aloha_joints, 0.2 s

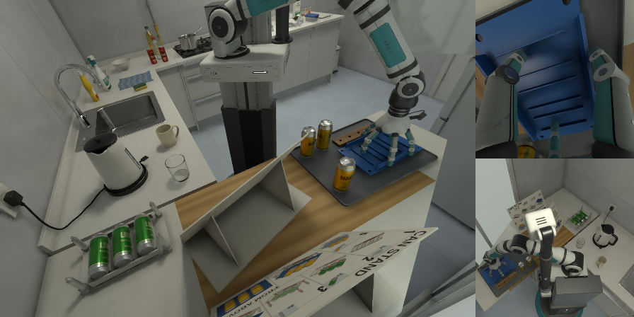R joints -77 65 76 1 38 110, 195 606 43, -1 0 -100, 84 -54 0, 147, tips 0 -81 150, 84 -27 147, 53 71 147, -43 60 150, -87 -28 146. Torso joints 871. Camera 942 301 637, -69 -28 -67, -26 96 -13
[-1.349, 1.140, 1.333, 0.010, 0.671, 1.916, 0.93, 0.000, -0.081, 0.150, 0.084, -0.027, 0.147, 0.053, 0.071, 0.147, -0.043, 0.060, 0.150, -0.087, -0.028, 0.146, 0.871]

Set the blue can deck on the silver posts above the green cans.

[-1.349, 1.065, 1.374, 0.010, 0.706, 1.916, 0.83, 0.000, -0.081, 0.150, 0.077, -0.025, 0.149, 0.048, 0.065, 0.150, -0.044, 0.060, 0.150, -0.076, -0.024, 0.151, 0.871]
